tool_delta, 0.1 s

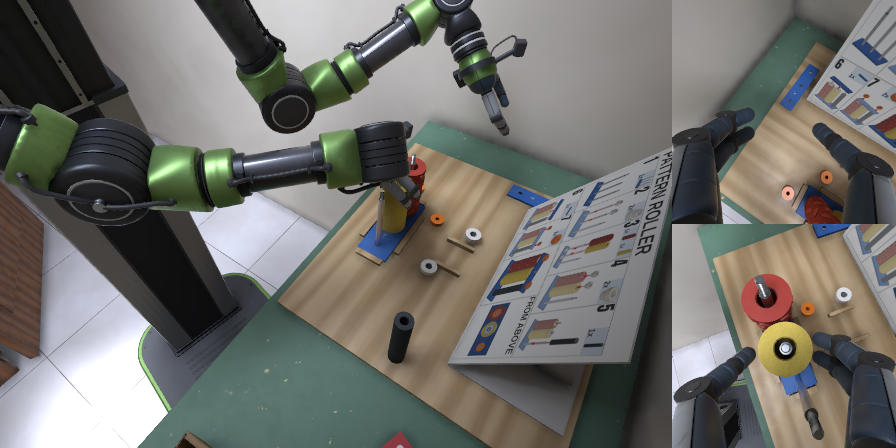R 94 543 524, 40 86 30, 62 -1 -79, 62, tips 0 -40 145, 12 39 146, -12 39 146. L 313 476 648, 57 82 -8, -13 0 -99, 63, tips 0 41 145, 12 -40 146, -12 -40 146. Base. Camera 687, -3 78 62, 100 4 0

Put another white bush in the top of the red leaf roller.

R506511461497501502490t500504500i500496500m500496500 L500500500500500500500t500500500i500499500m500499500 B500500500
